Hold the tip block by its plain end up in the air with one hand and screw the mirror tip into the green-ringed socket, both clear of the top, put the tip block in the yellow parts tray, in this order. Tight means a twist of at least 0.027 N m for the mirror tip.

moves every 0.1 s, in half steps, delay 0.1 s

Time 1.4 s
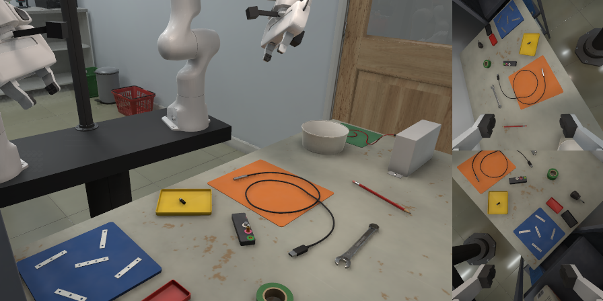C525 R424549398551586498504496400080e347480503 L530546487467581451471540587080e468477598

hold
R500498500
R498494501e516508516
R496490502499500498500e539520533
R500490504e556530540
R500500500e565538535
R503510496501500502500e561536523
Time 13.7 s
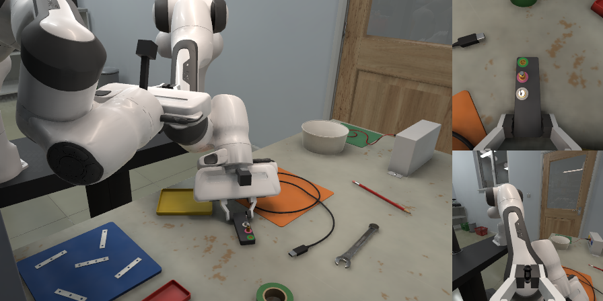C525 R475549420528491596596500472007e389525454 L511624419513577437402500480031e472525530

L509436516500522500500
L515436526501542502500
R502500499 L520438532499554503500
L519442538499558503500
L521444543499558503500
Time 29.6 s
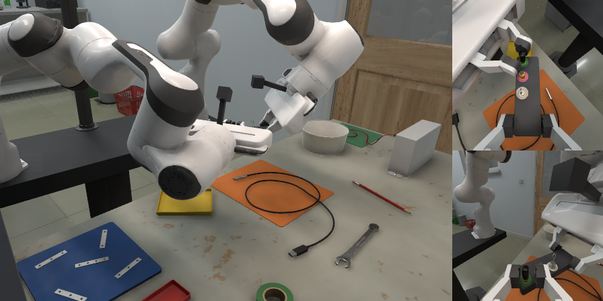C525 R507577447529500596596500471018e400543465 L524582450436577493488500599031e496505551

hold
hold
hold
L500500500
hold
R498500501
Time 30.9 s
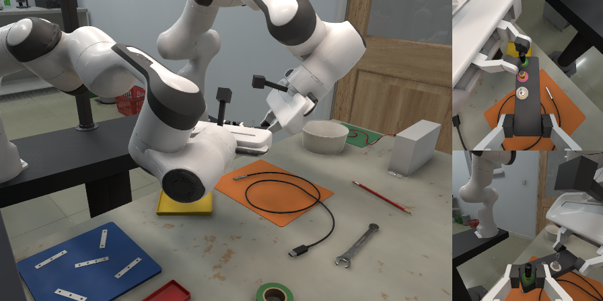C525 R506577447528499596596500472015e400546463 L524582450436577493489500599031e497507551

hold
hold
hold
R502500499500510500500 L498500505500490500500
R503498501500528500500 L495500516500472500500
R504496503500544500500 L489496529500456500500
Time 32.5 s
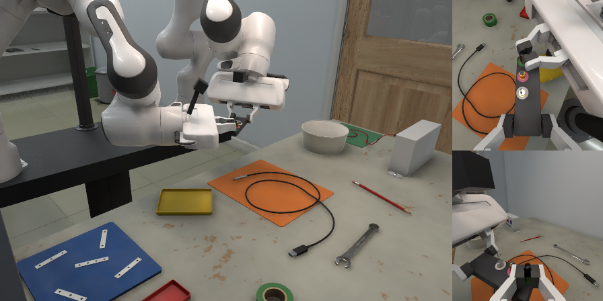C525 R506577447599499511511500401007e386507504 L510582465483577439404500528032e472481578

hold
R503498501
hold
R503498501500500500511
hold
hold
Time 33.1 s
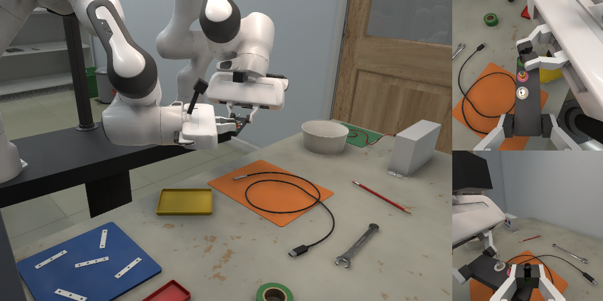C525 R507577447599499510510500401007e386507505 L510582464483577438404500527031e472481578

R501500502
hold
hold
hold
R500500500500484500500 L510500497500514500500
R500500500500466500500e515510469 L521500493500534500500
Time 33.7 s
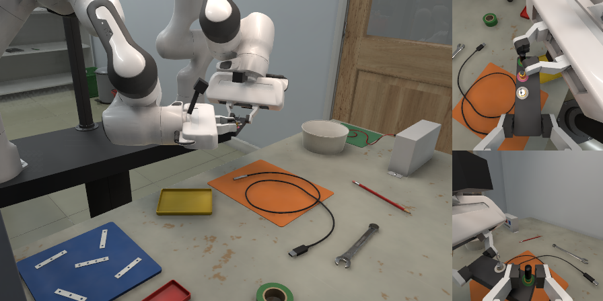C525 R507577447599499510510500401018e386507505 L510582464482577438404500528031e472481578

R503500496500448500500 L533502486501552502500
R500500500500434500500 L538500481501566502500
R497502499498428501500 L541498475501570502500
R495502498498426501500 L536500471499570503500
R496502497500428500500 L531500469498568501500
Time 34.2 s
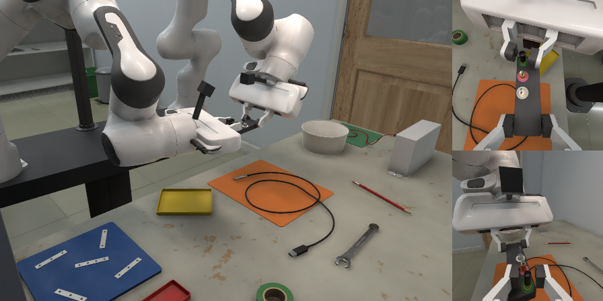C525 R507577448577499563563500423018e396520488 L518582459451577460436499577031e485490565

R496504497500432500500 L526502468499564503500
R495504498500440500500 L518500467501556502500
R495504496502450499500 L513502470501548502500
R495504498502466499500 L507500480498532501500
R496502497502484499500 L504502491498514501500
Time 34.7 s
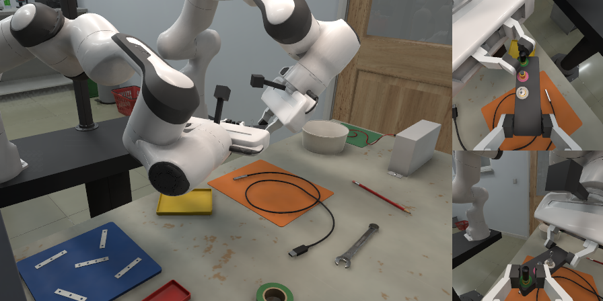C525 R507577447531500595595500469018e400545464 L524582450436577492486499599031e497506551

hold
R501500497 L499500498
hold
hold
R500500500500500500482
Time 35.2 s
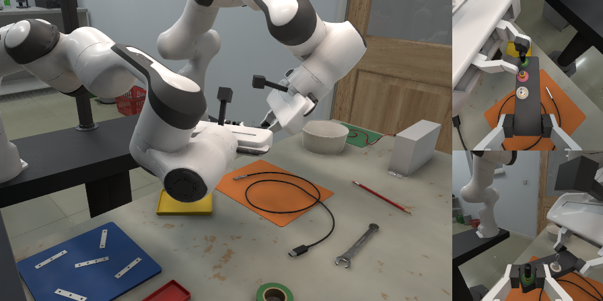C525 R506577447527499596596500473018e399546462 L524582450436577493489500599031e497507550

hold
hold
hold
hold
hold
R500500500500504500500 L498500501500496500500
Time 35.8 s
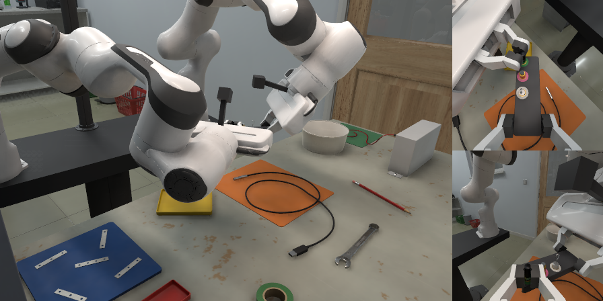C525 R506577447527499596596500473007e399546462 L524582450436577493489500599031e497507551

R503500501500520500500 L497500511500482500500
R504498503499536498500 L492498523500464500500
R503496505497550499500 L483496532500450500500
R503498501498560501500 L479498532502442499500
R502498504498566501500 L471498534502436499500
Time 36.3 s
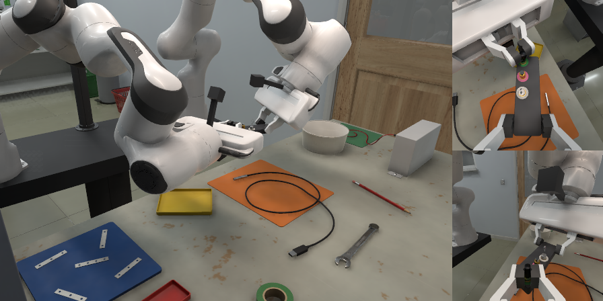C525 R507577446556498583583500444007e399532476 L522582455441576473458499591032e492497558

R504498503498570501500 L468498534501432497500
R503498505501574502500 L462498530501430497500
R504500503501574502500 L459500525502430499500
R502502504500566500500 L461502517500440500500
R501502502500552500500 L466502509500452500500
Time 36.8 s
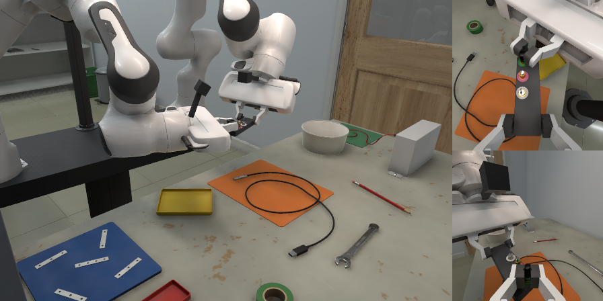C525 R507577447596499530530499404007e389510498 L513582463472577442410500544032e476483575

R503502501503532501500 L480502504500472500500
L493500499500492500500
hold
hold
R501498502500500500511
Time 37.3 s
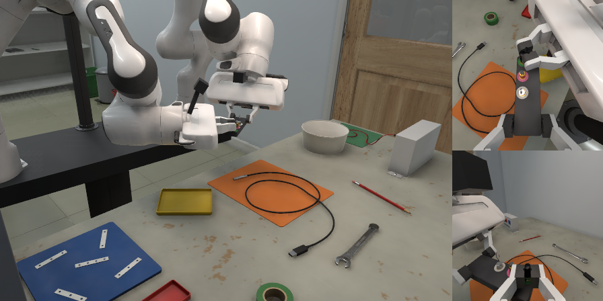C525 R507577447599499510510500401007e385506504 L510582465483577438404500526031e472481578

L497500499
hold
hold
hold
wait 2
R500500500500486500500 L507500496500514500500
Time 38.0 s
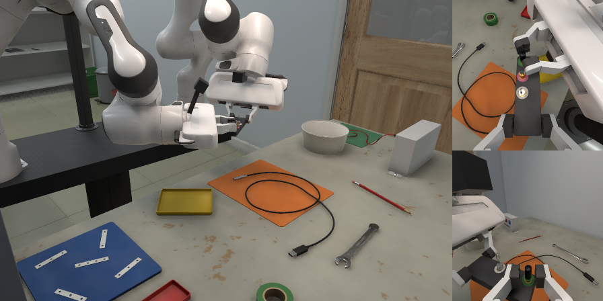C525 R507577447599499510510500401018e385506504 L509582465483577438404500527031e472481578

R500500500500468500500 L519500494500532500500
R502500499500450500500 L532500487501550502500
R500500500499436498500 L540500482499564503500
R499502498500428500500 L544500476499570503500
R497504499498426501500 L540500473501570502500
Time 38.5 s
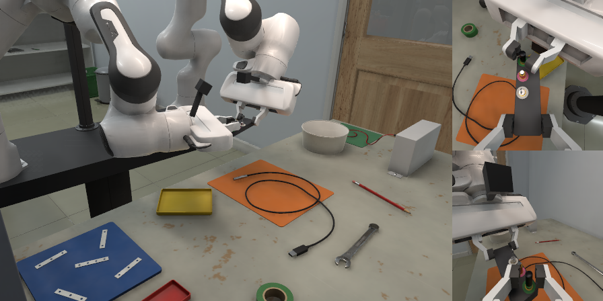C525 R507577447590499544544500410018e391512496 L515582461461577449420500560031e479484573

R496502500500428500500 L531500469500568500500
R495504498500432500500 L527502467498564501500
R494504497500438500500 L521502468499558503500
R496504497500446500500 L514500472501548502500
R495502498500462500500 L506502478501534502500
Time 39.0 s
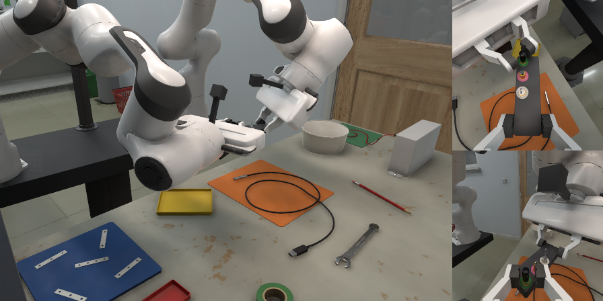C525 R507577448539500592592500461018e400541467 L524582452437577486478499597031e496503553

R495502498502484499500 L503502489500516500500
L502500499
R500500500
R501500497500500500500
R500500500
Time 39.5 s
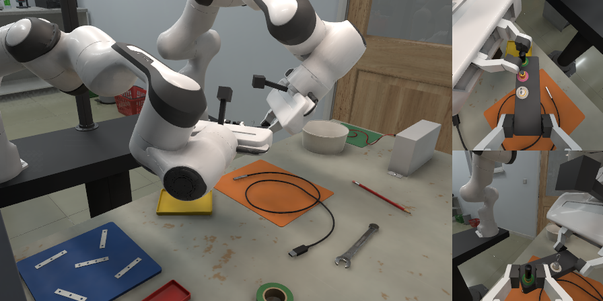C525 R506577447528500596596500472018e399546462 L524582450436577493489499599031e497507551

L499498498
hold
R500500500500500500482
hold
hold
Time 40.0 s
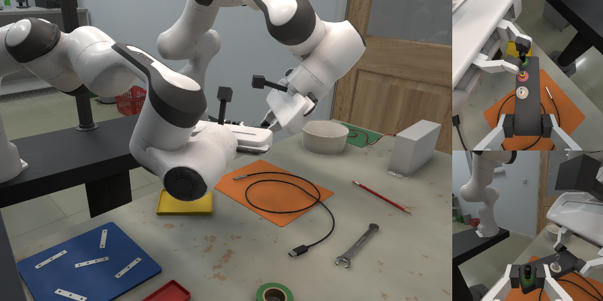C525 R506577447527500596596500473018e399546462 L524582450436577493489499599031e497507551

hold
hold
hold
R502500499500502500500 L501500502501498502500
R502498499500518500500 L497500511500484500500
R503498501500536500500 L494498522500466500500
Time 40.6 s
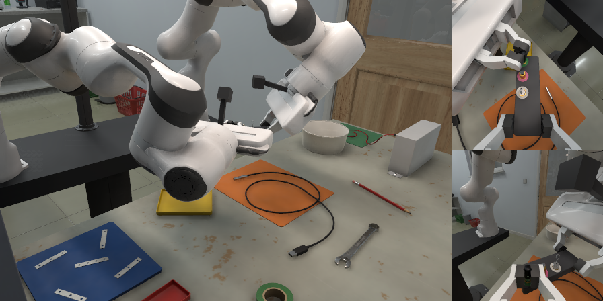C525 R506577447528500596596500472007e399546463 L524582450436577493488499599031e497507551

R501494506500550500500 L484494534500452500500
R503500501498558501500 L482500533499442498500
R502500504498564501500 L474500535499438498500
R504498503499568503500 L470498533501434497500
R504500503501572502500 L464500529502430499500
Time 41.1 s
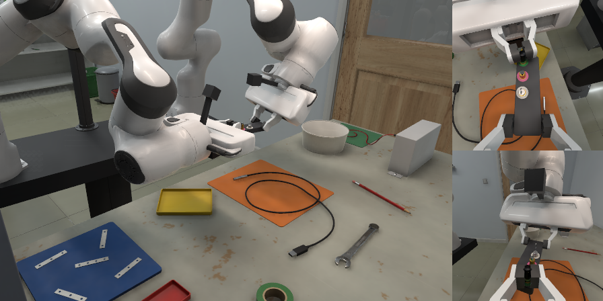C525 R507577447575499567567500425007e394517490 L520582459450576459437500578032e483487569

R504500503501574502500 L459500525502430499500
R502502504501566502500 L462500519502438499500
R501500502501554502500 L467500511500450500500
R503502501501534502500e483484519 L480502504500468500500
hold
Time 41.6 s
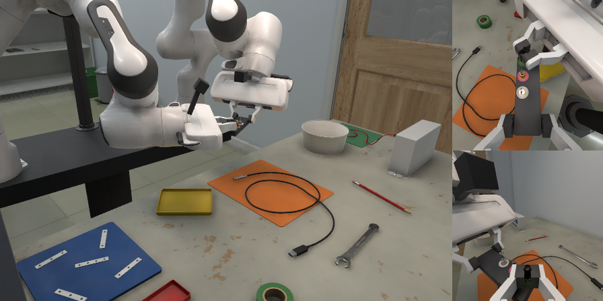C525 R507577447599500516516501401007e386507503 L510582465480577439405500532032e473481578

hold
hold
L499498498500500500500
hold
R501500502502500499511 L499500498
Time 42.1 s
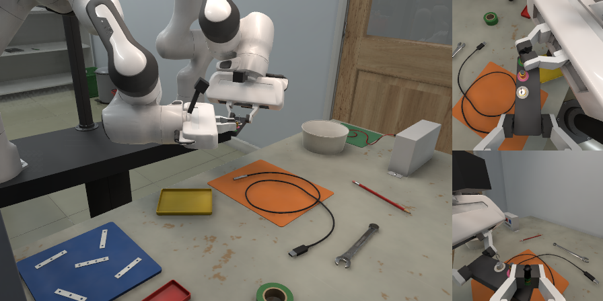C525 R507577447599501511511501401007e385506503 L510582465483577439404500527032e472481578

hold
R501500502500500500500
hold
hold
hold
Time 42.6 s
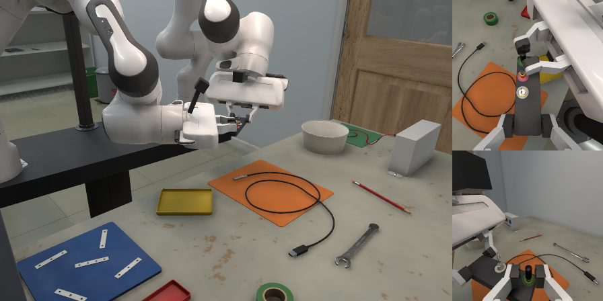C525 R507577447599500511511501401018e385506503 L510582465483577439404500527032e472481578

R500500500500496500500 L502500499500504500500
R500500500500480500500 L511500496500520500500
R502500499499462498500 L525500491500540500500
R501500497499444498500 L535502485501556502500
R497500499500430500500 L541500479499566503500
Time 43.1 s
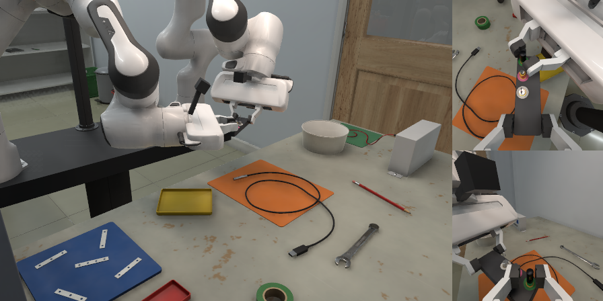C525 R507577447597500526526501403018e387508501 L512582463473577442409500542032e475482576

R496502497500426500500 L540500473499570503500
R497504499499426498500 L536500471499570503500
R496504497499430498500 L530500467499566503500
R495502496500434500500 L526502468500562500500
R495502498502442499500 L518502470500554500500
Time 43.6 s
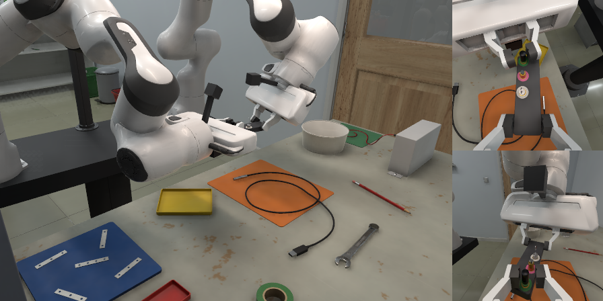C525 R507577447559500580580500441018e398527481 L521582456442577472455499590032e490494561

R496504497502454499500 L511502471499546503500
R496502500501472497500 L506500483499528503500
R496500497501490497500
R498498501502498499500
hold
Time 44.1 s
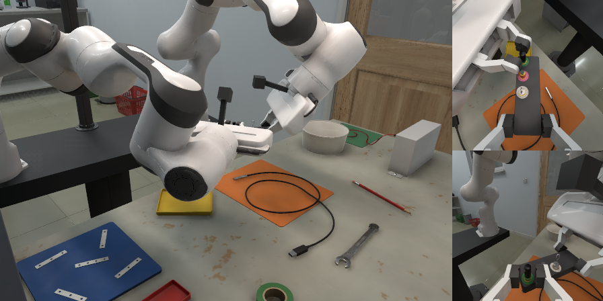C525 R506577448527500596596500473018e399546462 L524582450436576493489499599032e497507551

hold
R501498502 L498500501
L500500500
R500500500500500500482
hold
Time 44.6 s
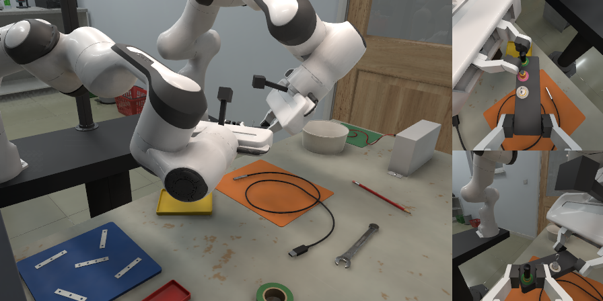C525 R506577447527499596596500473018e399546462 L524582450436576493488499599032e497507551

hold
hold
hold
hold
R502500499500508500500 L497500504500494500500
R503500501500524500500 L494498515500476500500
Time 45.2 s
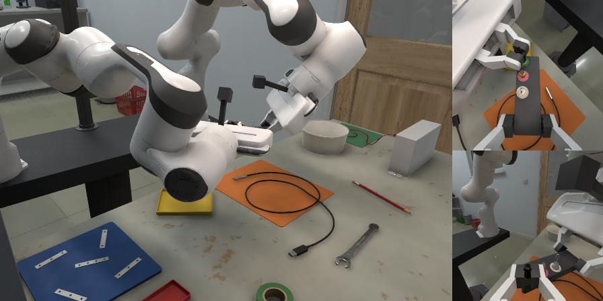C525 R506577447527499596596500473007e399546462 L524582450436576493488499599032e497507551

R504496503500542500500 L489496526500460500500
R504496503498554501500e494406601 L482496533499448498500
R503498501498562501500 L475498534501440497500
R502498504498568501500 L469498535502436499500
R504498503498572501500 L465500531502432499500
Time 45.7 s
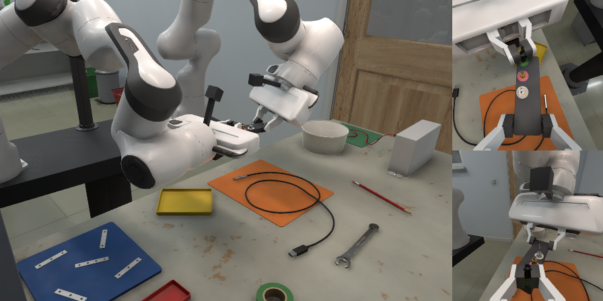C525 R507577447564499577577500436007e398525483 L522582457445576467448500585032e488492563

R504500503500572500500 L458500528502430499500
R502500504501572502500 L458500523502432499500
R502502504501562502500 L460502515500442500500
R502502504501546502500 L471502509500456500500
R503502501503524501500 L485502502500478500500
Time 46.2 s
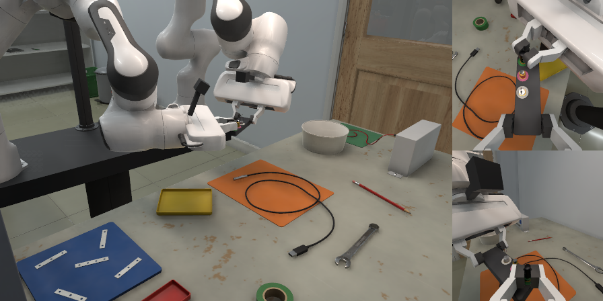C525 R507577447598499522522500402007e387508503 L511582464477577440407500536032e474481577

R501500502502508499500 L495500498
R503500501
L497500499500500500500
hold
hold
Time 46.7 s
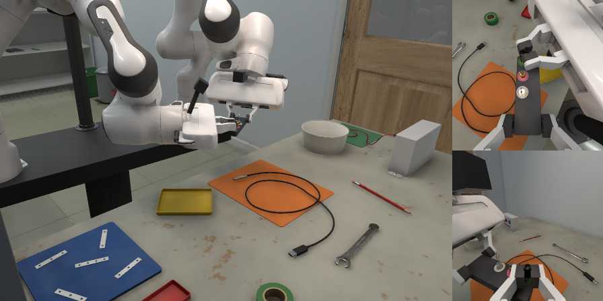C525 R507577447599500510510501401007e385507505 L510582465483577438403500526031e472481578

R501498502500500500511
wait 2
L499500498
hold
R503500501
R502500499500496500500 L502500499500504500500
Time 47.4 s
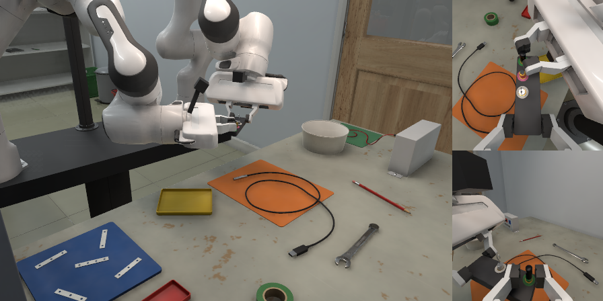C525 R507577447599500510510501401018e385507505 L510582465483577438403500526031e472481578

R500500500500480500500 L511500496500520500500
R500500500499462498500 L523500492500538500500
R502500499500446500500 L533502486501554502500
R499500498500432500500 L539500480499566503500
R498502496500426500500 L543500474499570503500
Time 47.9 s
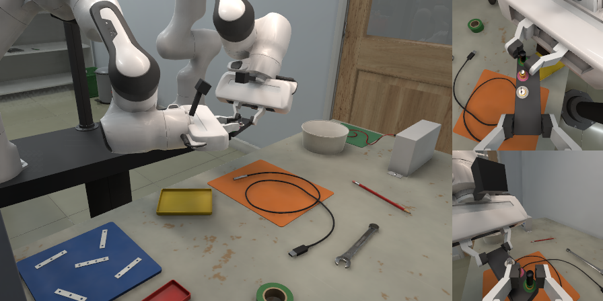C525 R507577448593499536536500407018e389511500 L514582463467577446414500552031e477483575

R495504498500426500500 L538500470500570500500
R495502498500430500500 L530500467500566500500
R495504496500434500500 L523500467499562503500
R495504496502442499500 L519502469499556503500
R495502496502452499500 L511502471501546502500e531566444
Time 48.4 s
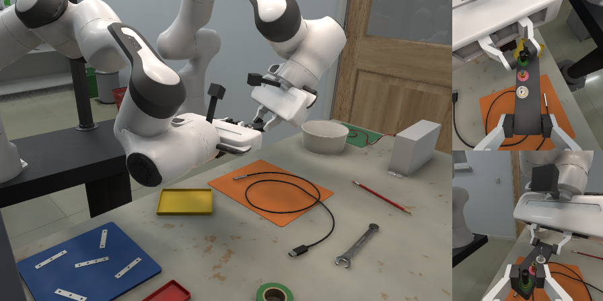C525 R507577448550500587587500450018e400532477 L523582454440577478465500594031e492497559

R495500498501468497500 L505500481501528502500
hold
L501500502
R500500500
hold
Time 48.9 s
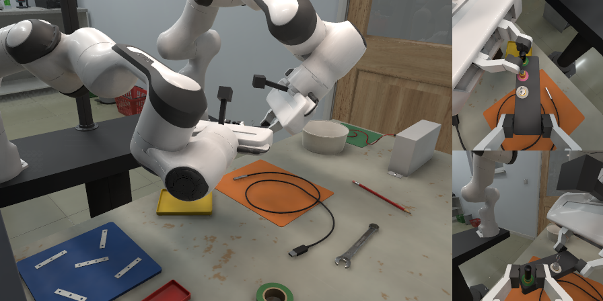C525 R506577447527499596596500473018e399547462 L524582450436576493488499599031e497507551

L500500500
R500498500500500500482
L500498500500502500500
R500500500
hold
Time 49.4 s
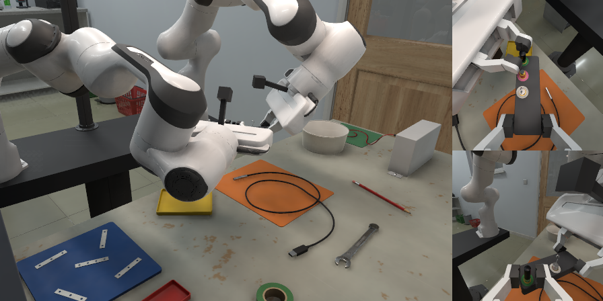C525 R506577447527499596596500473018e399546462 L524582450436576493488499599031e497507551

L500502500
hold
R502500499500506500500 L499500503500494500500
R503500501500522500500 L495500512500476500500
R504496503500540500500 L488498525499460498500
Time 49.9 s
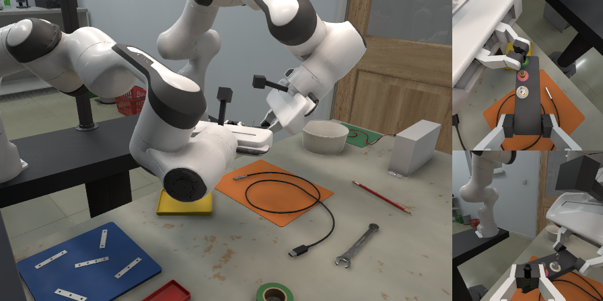C525 R506577447529499596596500471007e400545464 L524582450436576492486499599031e496506551

R503494505498552501500e496410600 L482496533499448498500
R504496503498560501500 L477498533500442500500
R505498504498566501500 L471498534502436499500
R504500503499570503500 L466498533501432497500
R503498505499574503500 L459500529501430497500
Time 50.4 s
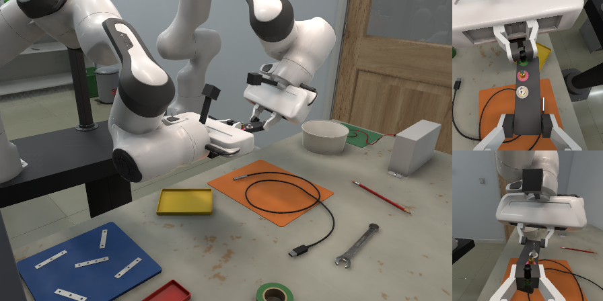C525 R507577447572499569569500428007e397522488 L520582458449576460438499579032e485489566

R505500504501574502500 L458502523502432499500
R504500503501562502500 L461502517502442499500
R504502503501548502500 L468502508500454500500
R503500501500528500500 L483502502500476500500
L493500499500494500500
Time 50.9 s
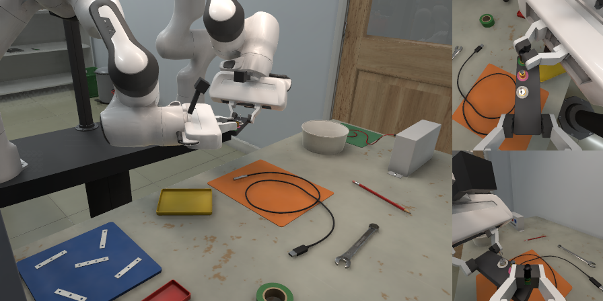C525 R507577447599501515515500401007e386508506 L510582465482577439404500529032e472481578

hold
hold
R504500503500500500511
hold
hold
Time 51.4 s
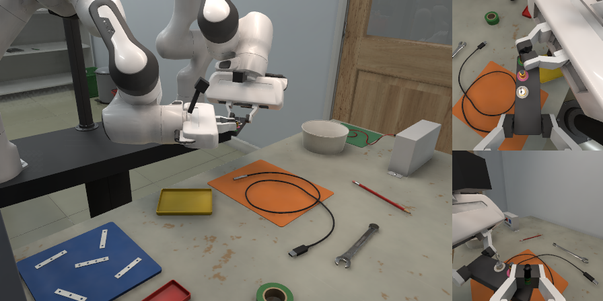C525 R507577447599501511511500401007e386508507 L510582465484577439403500526031e472481578

hold
R501498502
hold
R503498501502498499500 L502500499500502500500
R503500501502482499500 L511500496500518500500
R501500502499464498500 L521500493500536500500
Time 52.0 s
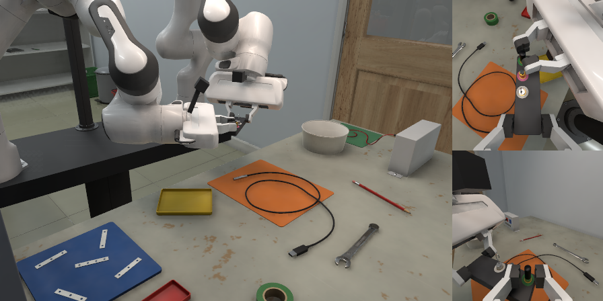C525 R507577447599501512512501401018e386508506 L510582465483577438404500527031e472481578

R502500499499446498500 L532502484501552502500
R497500499500434500500 L539500480499566503500
R497504495500428500500 L544500476499570503500
R495502498500426500500 L537500472499570503500
R494504497500430500500 L532500466501566502500
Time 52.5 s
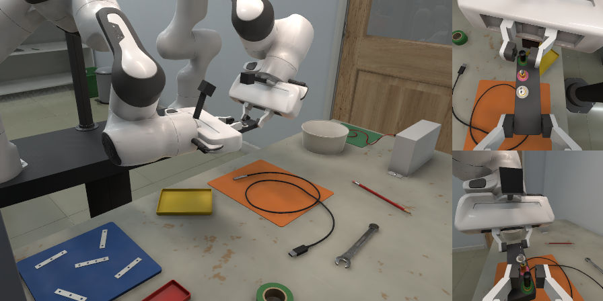C525 R507576448580499560560500420018e395518493 L518582460454577456431500572031e482487569

R495504496500434500500 L526502468501562502500
R496504497502440499500 L519500469498556501500
R495504496502450499500 L512504473499546503500
R494504497502466499500 L507502480501530502500
R496502497502486499500 L504500491500512500500
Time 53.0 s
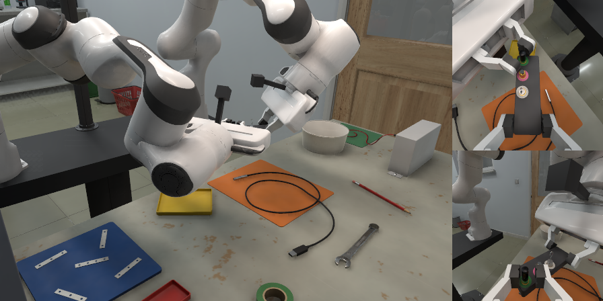C525 R507577448532500595595501468018e400543467 L524582451437577489482499598031e495504553

hold
R500498500
hold
R500500500500500500482
hold
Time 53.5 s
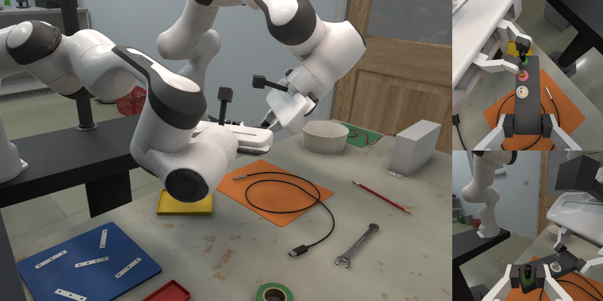C525 R506577447527499596596500473018e399547462 L524582450436577493487499599031e497506551

L500500500
hold
hold
hold
R503500501500510500500 L498500505500492500500
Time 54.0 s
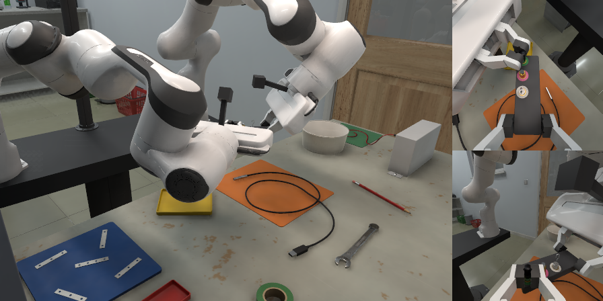C525 R506577447526499596596500474007e399547462 L524582450436577492487499599031e497506551

R503500501500526500500e511444565 L494500515500474500500
R502496504499542498500e507422592 L488496527500458500500
R504496503497554499500 L482496533500448500500
R504498503498562501500 L475498534500440500500
R505500504498568501500 L469498535502434499500
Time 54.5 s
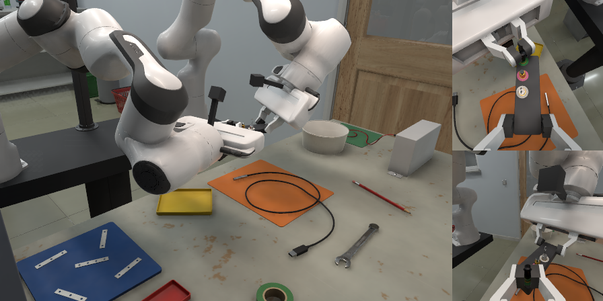C525 R507577447554499584584500446007e400532479 L522582455441576473458499591032e490495560

R504500503498572501500 L463500532502432499500
R505500504501574502500 L458500528502432499500
R504502503501572502500 L457500521502434499500
R502502504501560502500 L462500514502444499500
R501502502501544502500 L470502508500458500500
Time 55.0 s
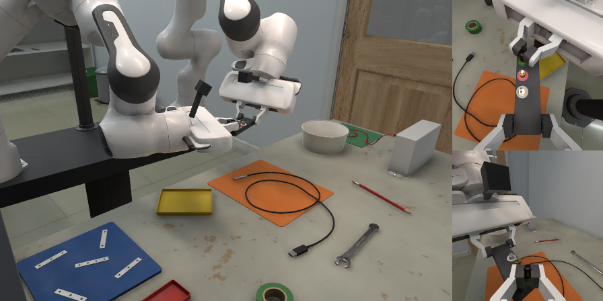C525 R507577447595499532532500405007e389511503 L513582464471577443410499544032e475482576

R503504501500524500500 L485502502501480502500
hold
R504500500
hold
R503500501500500500511 L497500499
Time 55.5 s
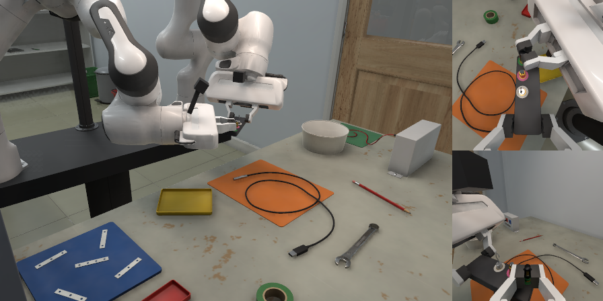C525 R507577447599500511511500401007e386509508 L509582465483577439403499525031e472481578

hold
hold
hold
hold
hold
R502498504500494500500 L501498497499504498500
